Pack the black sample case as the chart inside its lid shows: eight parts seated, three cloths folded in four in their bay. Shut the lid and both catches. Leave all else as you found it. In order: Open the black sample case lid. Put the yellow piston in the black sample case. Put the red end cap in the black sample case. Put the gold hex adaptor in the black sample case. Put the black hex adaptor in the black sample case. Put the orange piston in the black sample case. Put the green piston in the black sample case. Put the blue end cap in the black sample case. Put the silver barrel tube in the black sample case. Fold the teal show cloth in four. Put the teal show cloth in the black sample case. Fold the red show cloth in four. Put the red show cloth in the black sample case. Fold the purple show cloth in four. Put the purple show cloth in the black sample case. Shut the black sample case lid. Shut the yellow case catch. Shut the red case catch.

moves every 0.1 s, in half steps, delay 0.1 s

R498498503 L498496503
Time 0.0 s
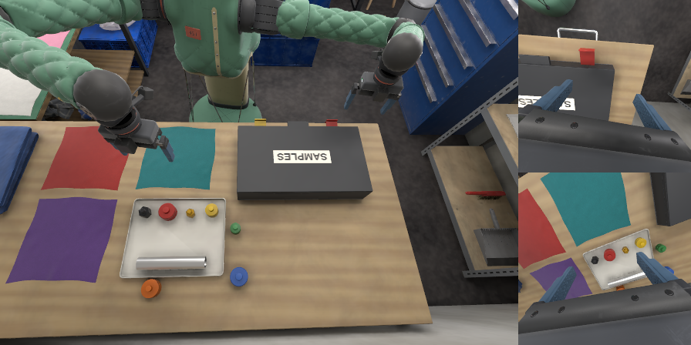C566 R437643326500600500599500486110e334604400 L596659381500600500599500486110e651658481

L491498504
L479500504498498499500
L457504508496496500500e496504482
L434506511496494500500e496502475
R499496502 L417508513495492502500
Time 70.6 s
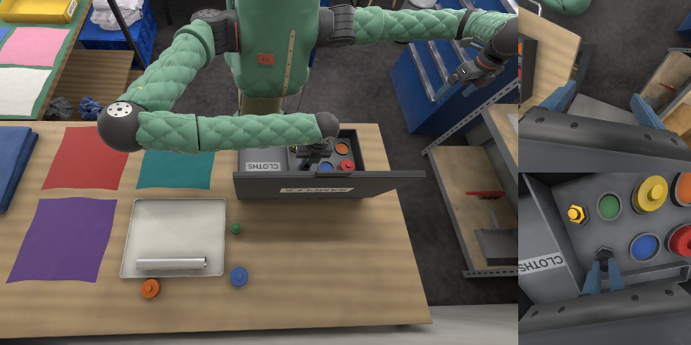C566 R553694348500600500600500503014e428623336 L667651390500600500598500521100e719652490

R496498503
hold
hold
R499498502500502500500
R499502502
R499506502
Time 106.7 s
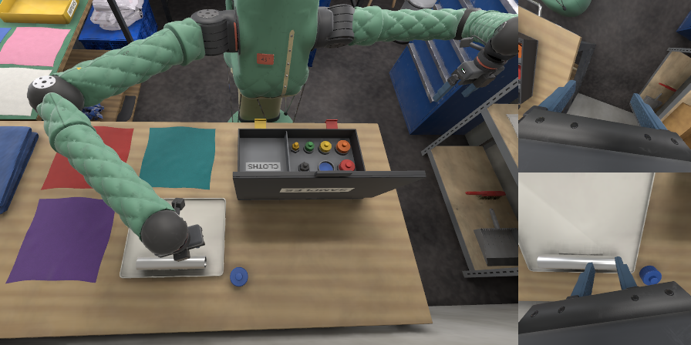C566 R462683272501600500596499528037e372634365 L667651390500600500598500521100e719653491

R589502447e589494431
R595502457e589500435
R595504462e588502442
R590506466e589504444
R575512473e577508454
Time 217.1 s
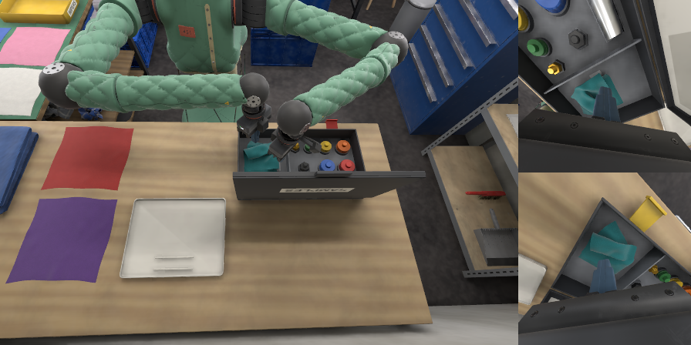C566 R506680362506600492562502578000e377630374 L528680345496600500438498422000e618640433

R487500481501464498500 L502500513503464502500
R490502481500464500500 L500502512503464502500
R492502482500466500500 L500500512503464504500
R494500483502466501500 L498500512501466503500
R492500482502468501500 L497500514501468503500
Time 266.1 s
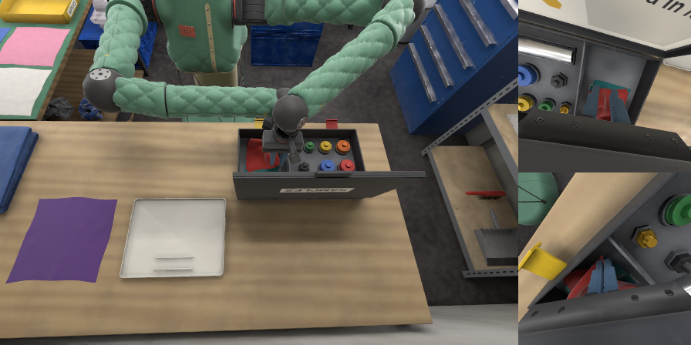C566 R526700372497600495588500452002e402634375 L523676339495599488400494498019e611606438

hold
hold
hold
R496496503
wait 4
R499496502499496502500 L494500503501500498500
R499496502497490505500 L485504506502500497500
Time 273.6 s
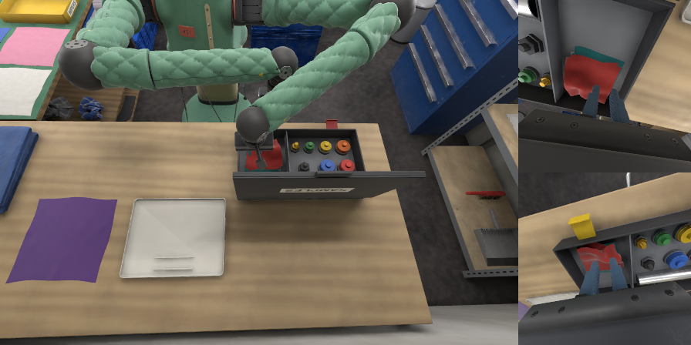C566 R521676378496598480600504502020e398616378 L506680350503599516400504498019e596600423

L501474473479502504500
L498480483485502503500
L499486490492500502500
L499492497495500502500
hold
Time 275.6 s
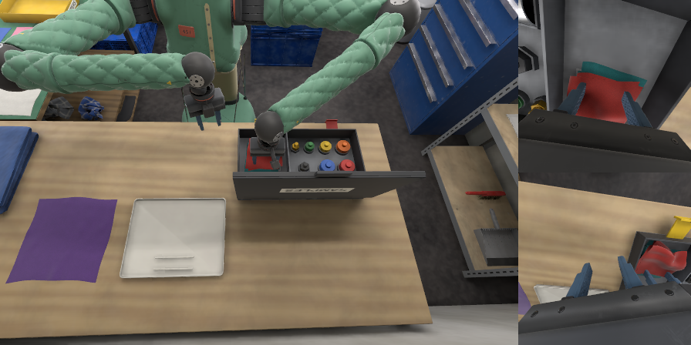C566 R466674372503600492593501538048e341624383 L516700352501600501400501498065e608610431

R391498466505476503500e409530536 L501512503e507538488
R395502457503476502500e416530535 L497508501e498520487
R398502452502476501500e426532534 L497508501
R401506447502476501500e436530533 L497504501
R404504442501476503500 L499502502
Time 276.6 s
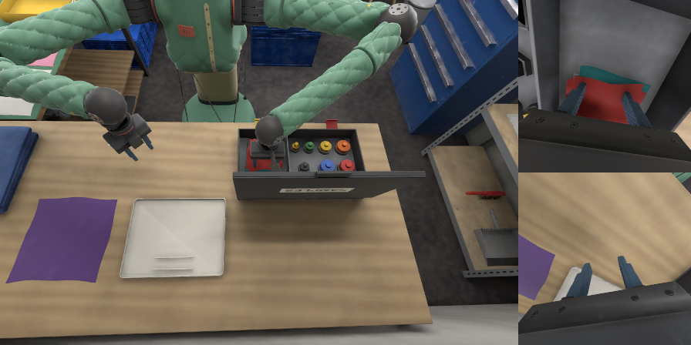C566 R414676345503600497567500574048e302636402 L516704351500600499400500498065e610617430

R404504439501476503500e472518521 L499496486496500500500
R405506440500476500500e476520519 L499498486
R406506443499476502500e479514518 L498498487
R405506440499476502500e482510515 L499498490498500499500
R405504440499476502500 L500496496
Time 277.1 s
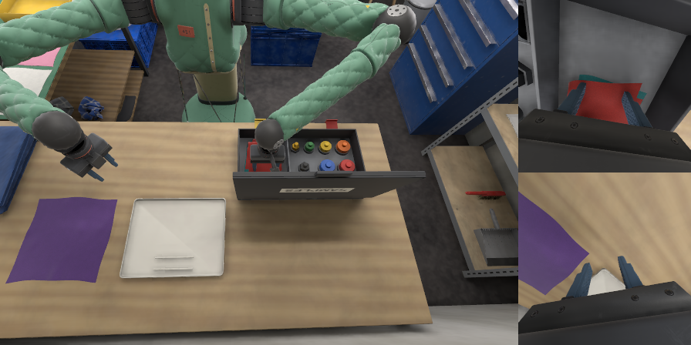C566 R390679329501600499549500587048e293639409 L516704347500600498400500498065e609617429

R405504440499476502500 L501488498
R405504440501476503500 L500478500
R405506440501476503500 L499460502
R408508439499476502500e505508496 L497446501e492482498
R408512439499476502500e508506491 L493436501e487478495
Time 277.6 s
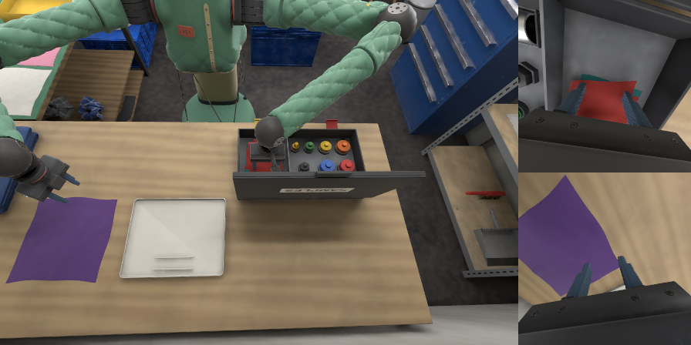C566 R365681312501600500529500596048e289642413 L516699346500600497400500498065e609616429

R411514438499478502500e513508485 L487436499502500501500e483476490
R413520435499478502500e519514479 L484438500e478478486
R415524434499480502500e524516474 L482442499504500500500e478480483
R417528435499480502500e528516470 L482448499e476482482
R424528439497482501500e531514469 L485458498
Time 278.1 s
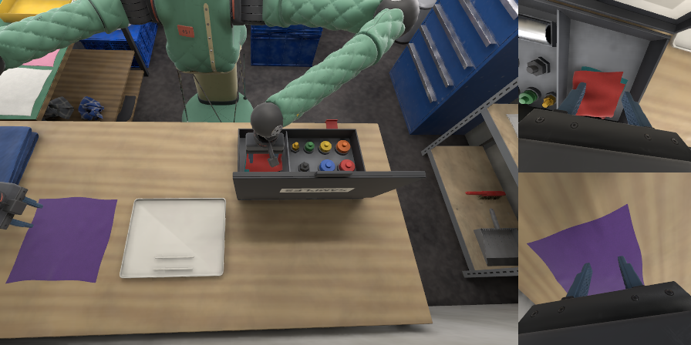C566 R341686295500600501510499600048e290644411 L512683345500600499400500498065e607609430

R438524447497486501500 L493470501
R451518456499488502500 L496480503502500501500
R467512472499492502500 L499490502
R482506483
R492500493497498501500
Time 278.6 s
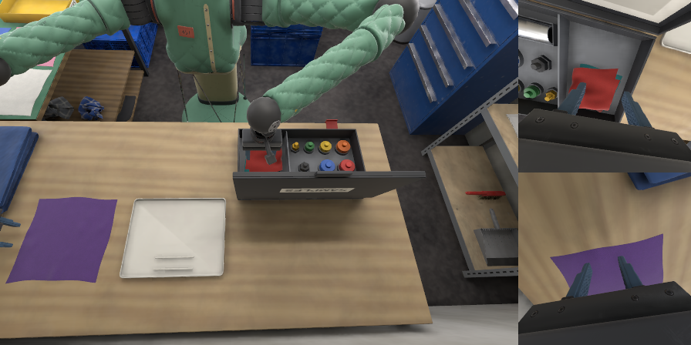C566 R327693283500600500499500600048e295646407 L510678345500600500400500498065e605606429

hold
hold
hold
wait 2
R503496502 L502498501
R506494501 L503498502
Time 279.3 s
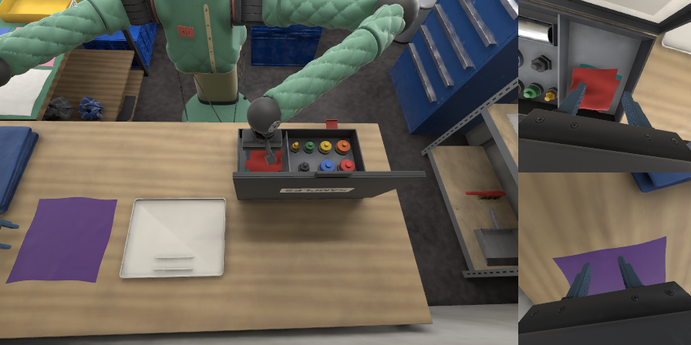C566 R327693283500600500498500600048e295646406 L510678345500600500400500498065e605606429

L503498502
hold
hold
L501506503500500500460
L500516504500500500460
L497534505500500500460
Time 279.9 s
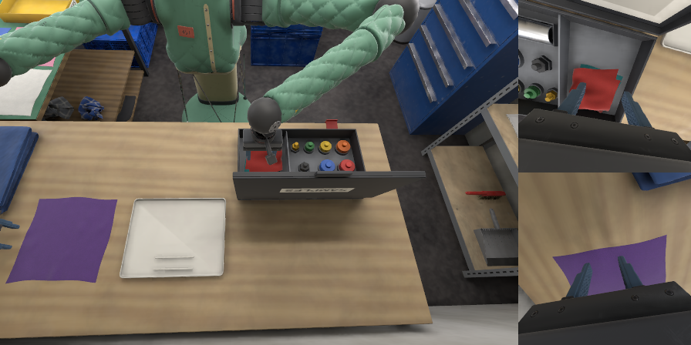C566 R327693283500600499498501600048e296646406 L511679345500600500400500498065e605607429

L494548506500500500461e490518476
L493558508e489518475
L493558508e489520475
L495558509
L493552508
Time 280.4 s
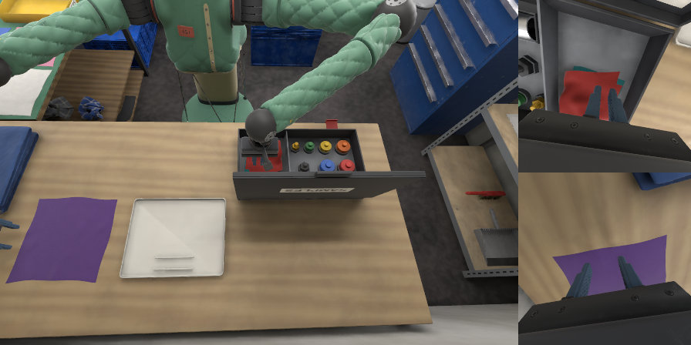C566 R327693283500600499498501600048e296646406 L509691346500600500400500498014e604610426

L496540507
L497526505
L500514504
L501512503
L502510501
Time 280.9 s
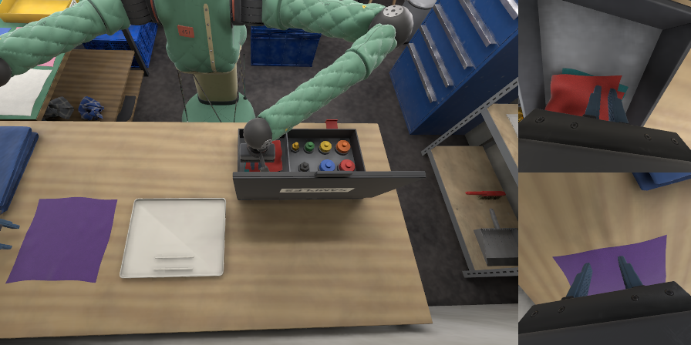C566 R327693283500600499498501600048e296646406 L508701347500600500400500498014e604615424

L502508501e487502486
L501506503e489500487
L501502503e491504488
L500500504
L501498507
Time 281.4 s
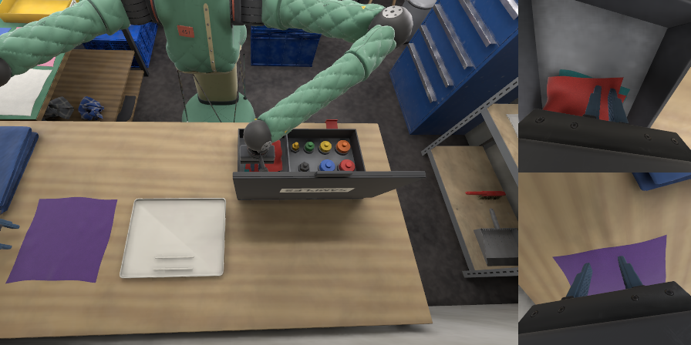C566 R327693283500600499498501600048e296646406 L508704347500600500400500498014e604615424

L500498512
L500498516
L499498518
L498498520
L498498515
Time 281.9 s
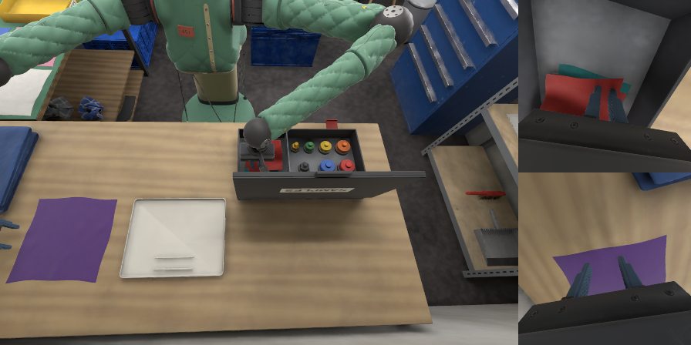C566 R327693283500600499498501600048e296646406 L508704350500600500400500498014e605615425

L500496509
L502486505
L503472504
L502448501e490484497
L501430498500498500500e488474500
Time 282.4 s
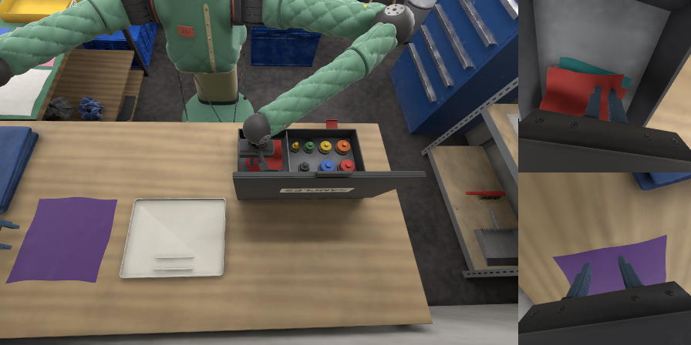C566 R327693282500600500498500600048e296646406 L508701352500600500400500498014e606615426

L499420490500494500500e486472497
L498424483500490500500e482476492
L498434478500488500500e479478488
L499446481500490500500e480484487
L501462487500494500500
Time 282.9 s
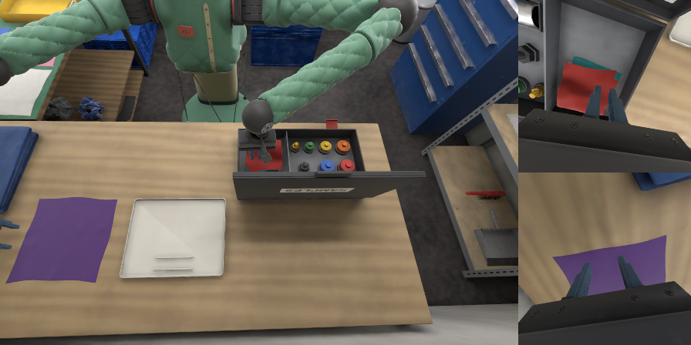C566 R327693283500600499498501600048e296646406 L507683348500600500400500492014e604607428

L501476494500496500500
L502488497
hold
hold
hold
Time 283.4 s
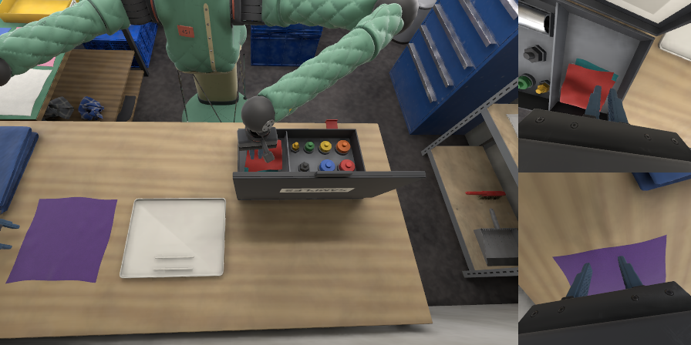C566 R327693283500600499498501600048e296646406 L507678346500600500401500489014e603605428

L487496502500494500533
L470494499500488500500
L440490496500480500500e449482455
L419488493500474500500e432474446
L401486493498468499500e420470439
L399486492498466499500e415474439
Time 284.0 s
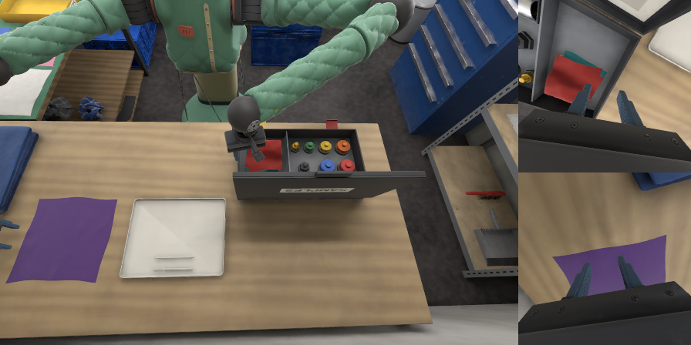C566 R327693283500600499498501600048e296646406 L496677345500600501403500476047e595601421

L397486491500466500500e412476441
L399488487499466502500e408480444
L402492479499466502500e405484444
L402494475499466502500e402488442
L402498466500466500500e395496441
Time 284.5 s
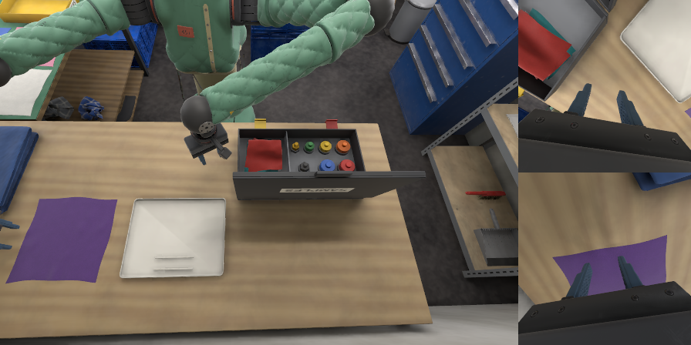C566 R327693282500600499498501600048e296646406 L469674341500600500415500447047e574593409

L408500460500468500500e396504444
L407506453499468502500e393512445
L412506448499468502500e393516449
L412508444497468501500e390522450
L413508442497470501500e387526452
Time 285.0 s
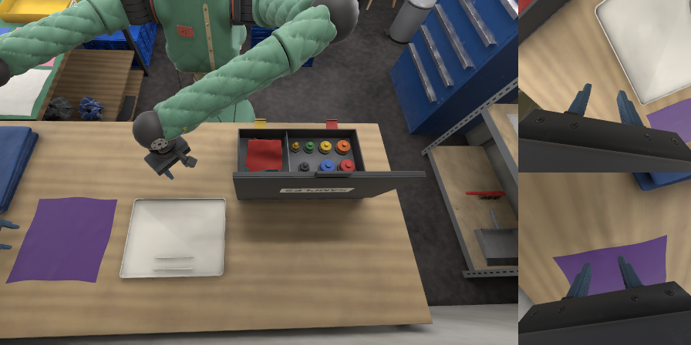C566 R327693282500600499498501600048e296646406 L444676329500600501434501424047e548591397

L415510443499470502500e388530455
L417510444500470500500e387536460
L417508444500470500500e384542462
L415510443497468501500e380548465
L418510442497470501500e380550472
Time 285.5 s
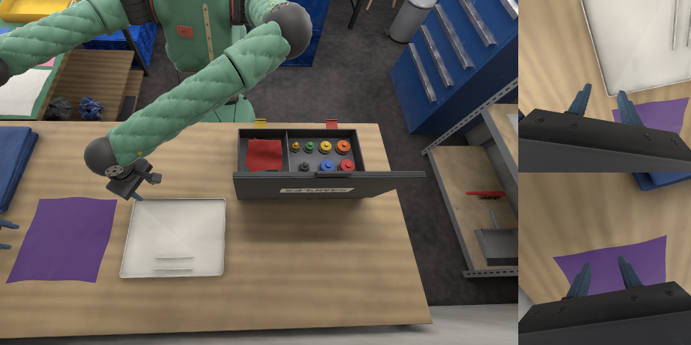C566 R327693283500600499498501600048e296646406 L421679314501600501458501409047e521595388

L415512443497470501500e373560472
L419514441497470501500e371570476
L420522439499470502500e365584479
L427530438497474501500e365594484
L439538441498476499500e369604493
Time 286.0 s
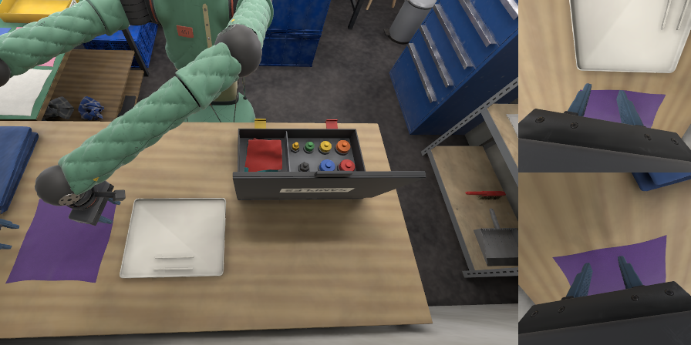C566 R327693283500600499498501600048e296646406 L399683297500600501484501401047e492607383

L451536449498480499500e377610498
L461532460497484501500e394614498
L478522474497490501500e419598501
L493514484500494500500e432576507
Le447554509
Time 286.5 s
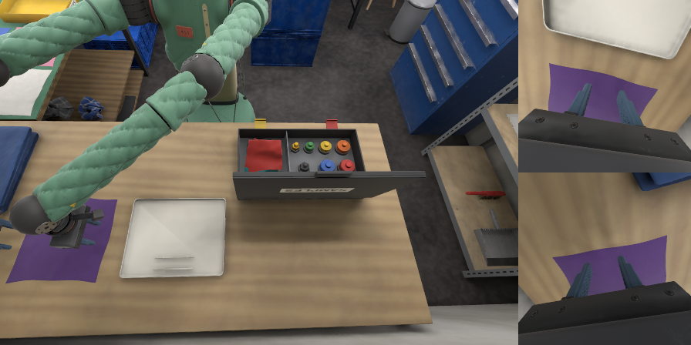C566 R327693282500600499498501600048e296646406 L386692285500600500501500400047e469626382

L502498501
L503498504497500501500
hold
hold
R503504504 L504506505
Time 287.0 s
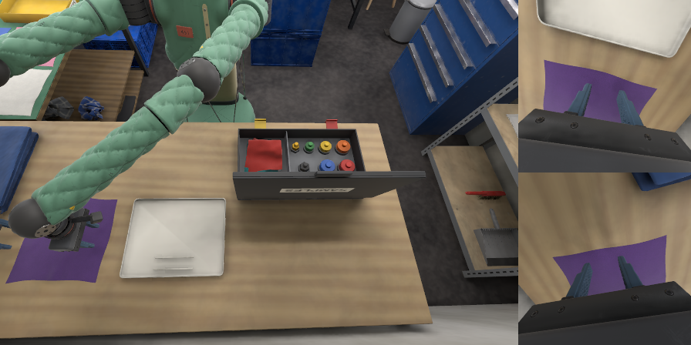C566 R327693283500600499498501600048e296646406 L385693284500600500502500400047e467628382

R503514504 L507516504
R505526503500502500500 L507528504
R507534504 L507534504500502500500
R506538506 L507536504
R506534506 L507532504
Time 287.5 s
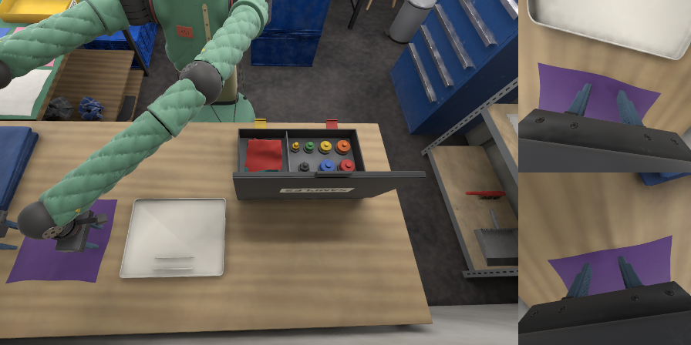C566 R328698283500600499499501600048e295648406 L386699284500600500501500400047e468631381

R505522503 L504524505
R505514503500502500500 L504516505e465540505
R503508504 L504510505e462534506
R503506504500500500500 L505506503
R501504503 L503504504
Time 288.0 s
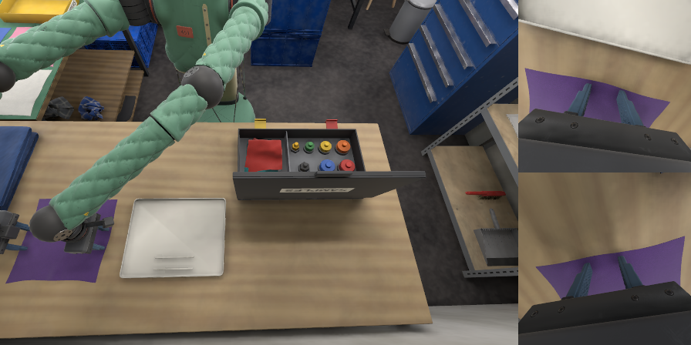C566 R329705283500600500500500600048e295651407 L386706284500600500501500400047e469633381

R502504501 L504504505
hold
hold
hold
R502498501500500500492 L503502504500500500492
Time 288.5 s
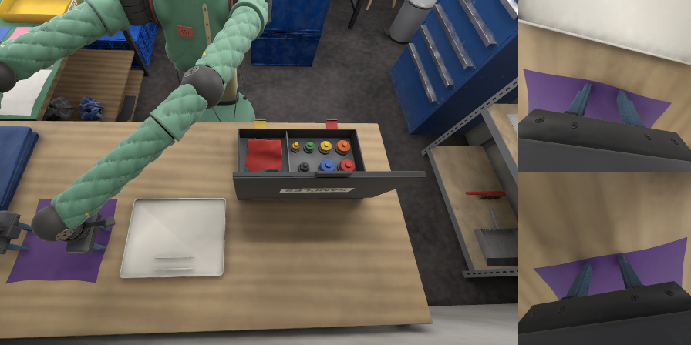C566 R328706283500600500499500600048e295652407 L386706284500600500501500400047e469634381

hold
hold
R503498504500500500492 L503502504500500500492
hold
R501498503500500500492 L503502504500500500492
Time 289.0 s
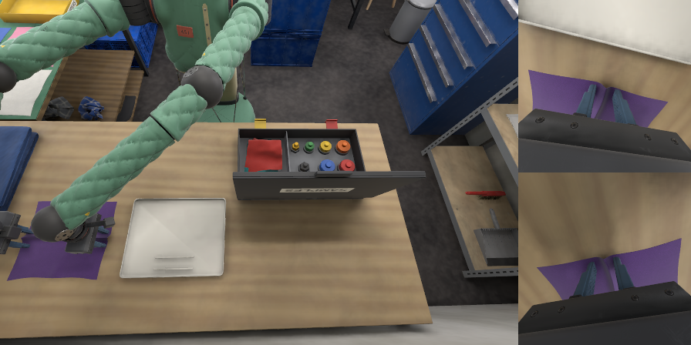C566 R329706283500600500499500600032e295652406 L386706284500600500501500400031e469634381

hold
R501498503500500500492 L504502505500500500492
hold
R501498503500500500493 L503502504500500500493
hold
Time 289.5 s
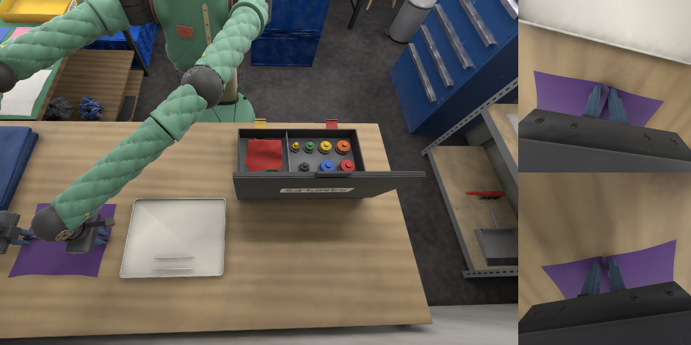C566 R329706283500600500499500600008e295652406 L386706284500600500501500400007e469634381

R502498501499500502497 L504502505500500500497
hold
R502498501500500500497 L503502504500500500497
R501498503
hold
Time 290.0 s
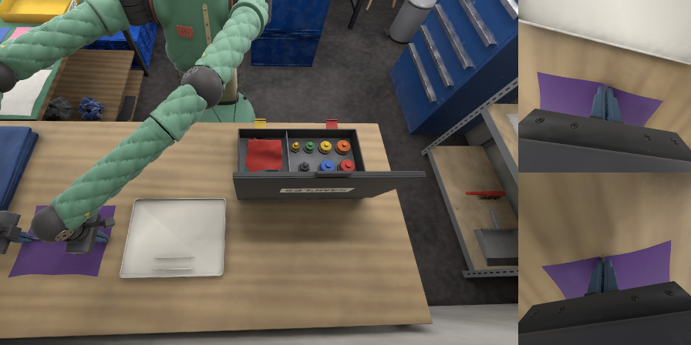C566 R329706283500600500499500600002e295652406 L386706284500600500501500400002e469634381

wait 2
R501490503 L503494506
R501480503e515494486 L503484506e473530503
R503458504 L503462506e471514507
R504438505 L505442507e467500509
R503424506 L505422507
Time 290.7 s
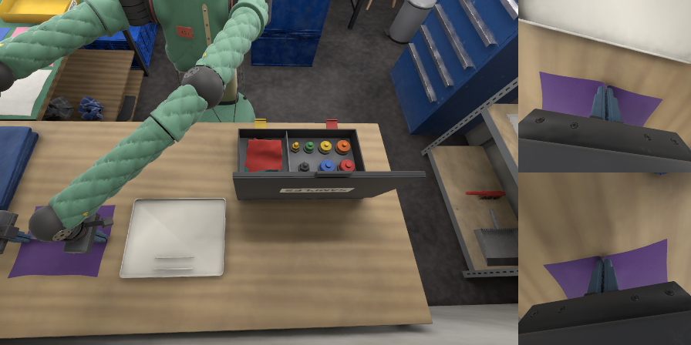C566 R328703283500600500499500600002e295650407 L386704284500600500501500400002e469633381

R502418505 L505418507
R501416503 L503418506
R503416504500498500500 L505418507
R508422514e515474490 L508422518500498500500e478484511
R512426527 L513426530e500470509
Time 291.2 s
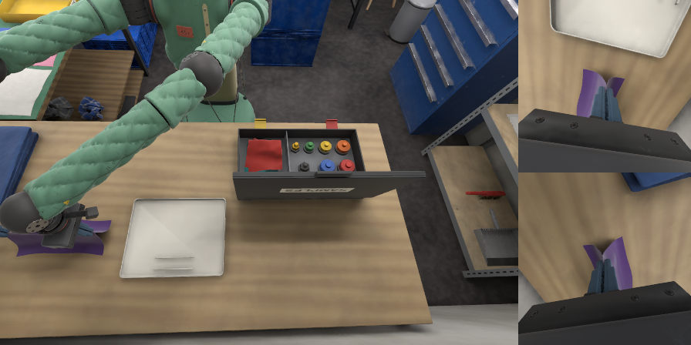C566 R329683284500600500499500600002e296642407 L386684285500600500501500400002e470623383

R521440548 L521440548e530462503
R528464564 L528464564498500499500e555462501
R532484570500500500500 L533484571e564464501
R533494576498500499500 L533494576e563468503
R532498578 L534500579499500502500e561472502
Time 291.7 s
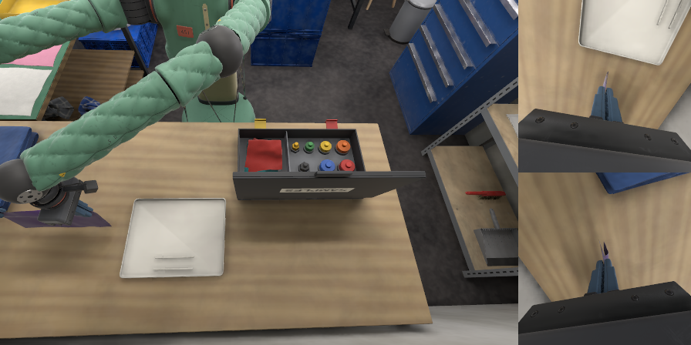C566 R334671296500600499498501600002e289638414 L392672297501600498502498400002e486605385

R532498578 L532500578e557476505
R536498575500500500500 L535498577e552478506
R538498574 L537498573500500500500
R544500568498500499500 L544500568
R555500561 L555500561500500500500e555486508
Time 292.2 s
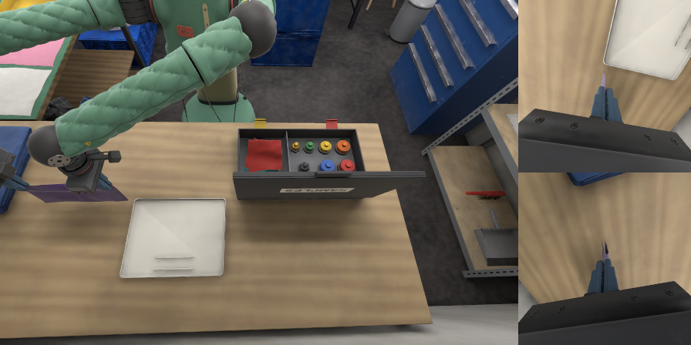C566 R342671316500600497498503600002e279639425 L400672317500600497502497400002e505593388

R567500544 L567500544500500500500e560490508
R577498527500498500500 L576500529498500499500e560494508
R583500515497498501500 L583502515e562502505
R583500508 L583500508e559506506
R584500506498500499500 L582498505498500499500e561506507
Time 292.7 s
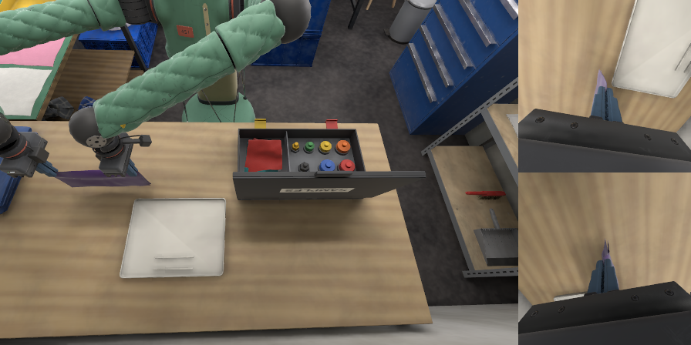C566 R359672326500600495498505600002e280639424 L417673327500600495502495400002e524587393

R582500505 L582498505e560508508
R582498505498500499500 L585500504e559508510
R582500505 L582500505499500502500e558510512
R585498504497500501500 L583498503497500501500e559510513
R583498503 L583498503e558512512
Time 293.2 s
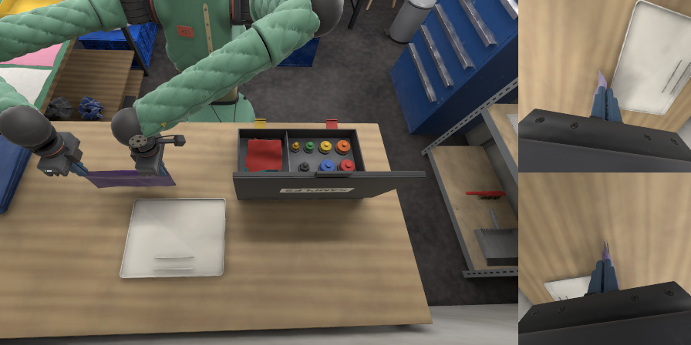C566 R380673326500600494498506600002e289638414 L438673328500600494502494400002e542585398

R583498503498500499500 L585500504498500499500e557512513
R580500504498500499500 L582500505e556514515
R576500504 L575500505498500499500e552516513
R570500505498500499500 L570498505e548516513
R557498505498500499500 L558498503e535514508
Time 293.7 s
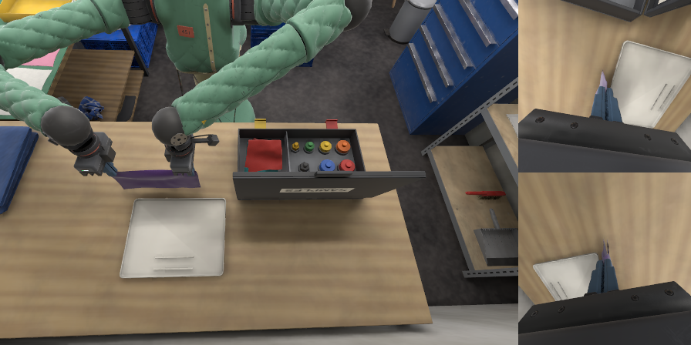C566 R401673327500600493498507600002e300636404 L459674328500600492502492400002e559586405

R546498503 L546498503e527514506
R531496502498500499500 L530498503498500499500
R520498502 L519498504
L508496502
hold
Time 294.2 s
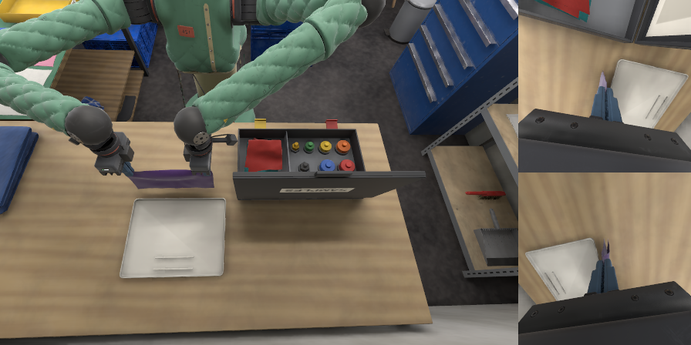C566 R412673327500600491498509600002e306636399 L470674329500600491502491400002e567587408

hold
R501498503
hold
R501496503499500502500
hold
hold
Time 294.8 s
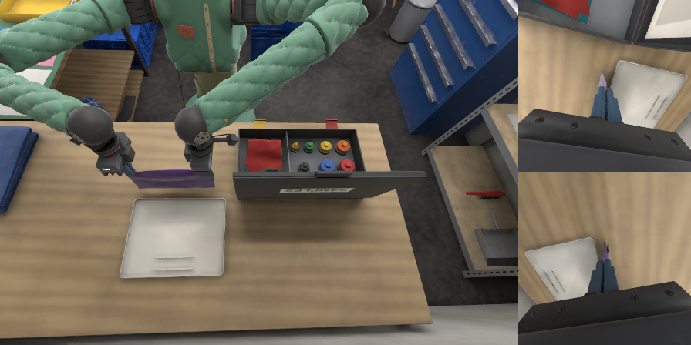C566 R412674327500600491498509600002e306636399 L470674329501600491502491400002e567587409

hold
hold
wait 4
R502502505498500499500 L502502505497500501500
R501510510494500499500 L501510510493500501500
R501518519488500500500 L503518520488500500500
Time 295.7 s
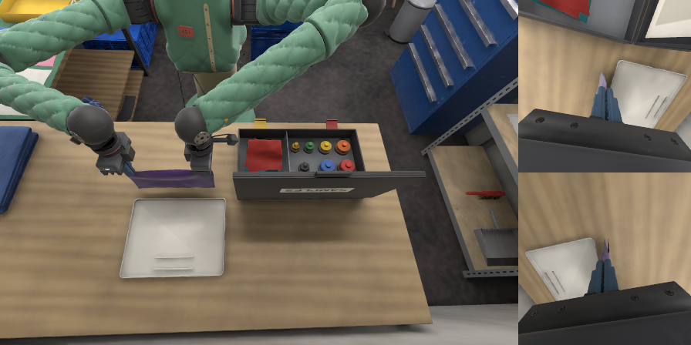C566 R412674327500600491498509600002e306636399 L470674329500600491502491400002e568587409

R501524531484500500500 L502524529484500500500
R502524538484500500500e478512515 L502524538484500500500e508496507
R500520541484500500500 L499520543484500500500e504492509
R501514544484500500500 L498516545484500500500e504492509
R500516546484500500500 L500516546484500500500e508498507
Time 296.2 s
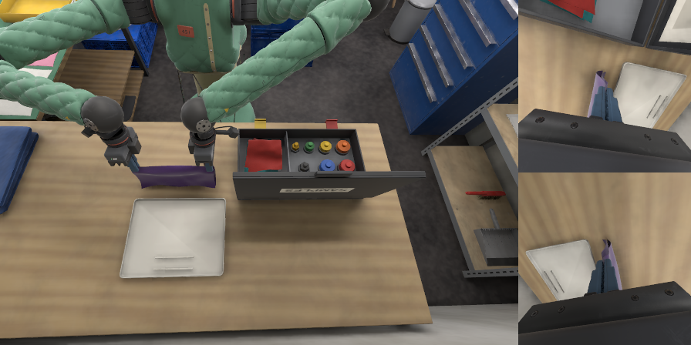C566 R412680335500598478498522598002e300638403 L470680336500598478502478402002e571584413

R501516544485500498500 L501516544484500500500e516514500
R502522542485500498500 L502520542485500498500e523532492
R501526539487500499500 L503526540487500499500
R502528538487500502500 L500528537487500499500
R500530537488500500500 L500532537488500500500
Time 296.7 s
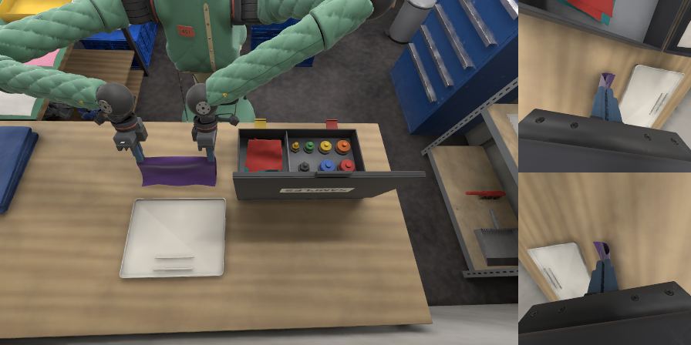C566 R412686346501594465498535594002e293641409 L470686347501594465502465406002e576586415

R500534537487500499500 L500534537488500500500
R499534534487500499500 L501534535488500500500
R502534533488500500500 L502536533487500499500e506534481
R501534531488500500500 L501534531488500500500e515554474
R501532531488500500500 L501532531488500500500e511550476
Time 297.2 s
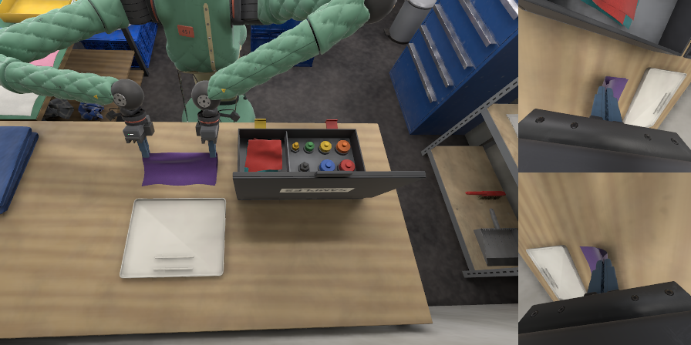C566 R412695354501589454498546589002e290646412 L469695356501589455502455411002e577589414

R500526528490500501500 L500528528490500501500
R501522523493500501500 L501522523491500500500
R500514516496500500500 L500512516494500499500
R500508512496500500500 L500508512
hold
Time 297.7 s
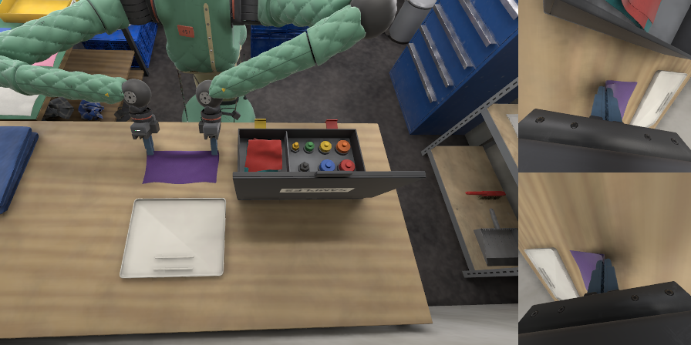C566 R411702360501585448498552585002e288650413 L469702361501585448502448415002e578596410

hold
hold
R502496501500500500520 L502498501499500502520
hold
hold
